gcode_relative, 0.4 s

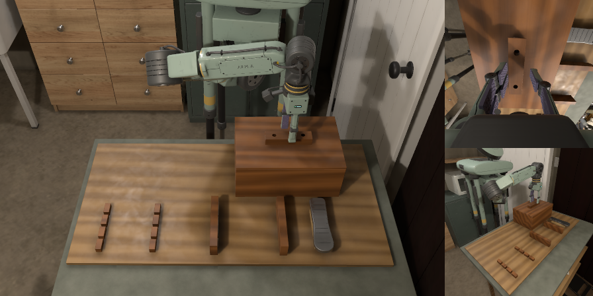R 513 164 189, 0 0 -100, 98 20 0, 44. Base. Camera 1466 131 1097, -68 -11 -72, -15 99 -1

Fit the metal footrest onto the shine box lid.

G91 G1 X34.7 Y17.9 Z8.9 A0.0 B0.2 C15.6 S56.7
